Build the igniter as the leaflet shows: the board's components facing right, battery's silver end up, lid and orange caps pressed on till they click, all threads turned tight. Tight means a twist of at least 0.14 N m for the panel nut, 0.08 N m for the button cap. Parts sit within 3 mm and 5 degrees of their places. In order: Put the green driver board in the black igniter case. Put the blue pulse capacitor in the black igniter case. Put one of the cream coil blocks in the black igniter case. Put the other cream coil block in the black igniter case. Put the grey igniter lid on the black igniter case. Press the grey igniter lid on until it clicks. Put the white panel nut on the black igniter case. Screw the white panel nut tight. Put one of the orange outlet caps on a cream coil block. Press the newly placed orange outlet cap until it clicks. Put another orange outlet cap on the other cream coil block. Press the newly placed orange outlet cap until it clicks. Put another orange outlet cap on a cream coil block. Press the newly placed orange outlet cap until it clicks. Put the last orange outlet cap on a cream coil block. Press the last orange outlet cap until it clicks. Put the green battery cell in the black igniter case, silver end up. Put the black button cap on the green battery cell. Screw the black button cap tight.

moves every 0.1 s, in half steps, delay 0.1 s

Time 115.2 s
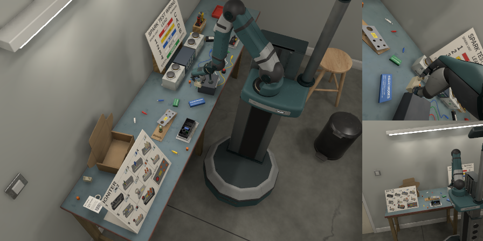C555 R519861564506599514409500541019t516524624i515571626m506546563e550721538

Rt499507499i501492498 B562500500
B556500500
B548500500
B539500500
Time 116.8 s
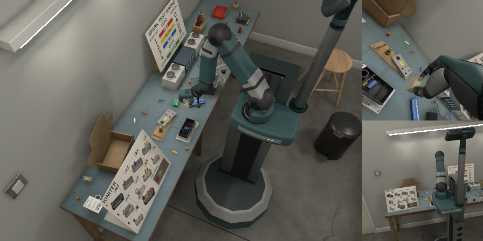C555 R505865528506599514409500541019t515524624i516571625m506546563e533726510

R526580462497498497500
R520572470497498499500
R511554480
R505530491
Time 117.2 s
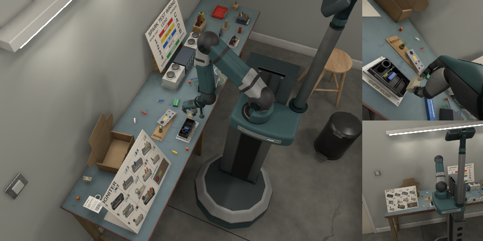C555 R509880522507599512408502539019t515524624i516571625m506546563e523741514

hold
hold
hold
hold
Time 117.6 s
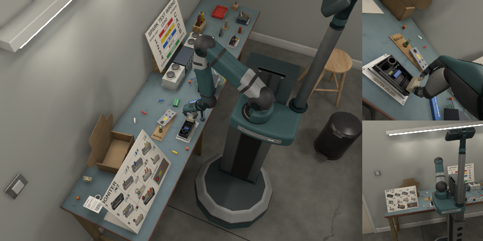C555 R510883521507599512408502539019t515524624i516571625m506546563e523742514

hold
R497498499
hold
R499500498
hold
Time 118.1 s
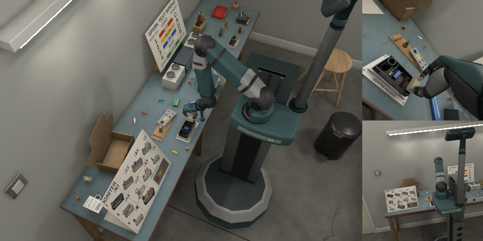C555 R509883521507599511408502539019t515524624i516571625m506546563e523742514

hold
R500506500498504501500
R498514501496506501500
R498524501
R500528500
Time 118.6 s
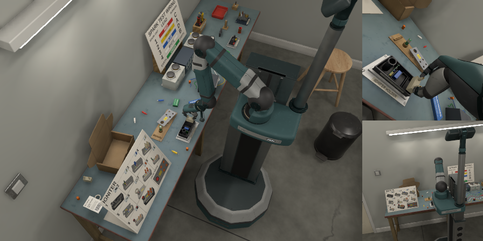C555 R509885521507599510409502541019t515524624i516571625m506546563e521745515

R502518499
hold
hold
R500506500
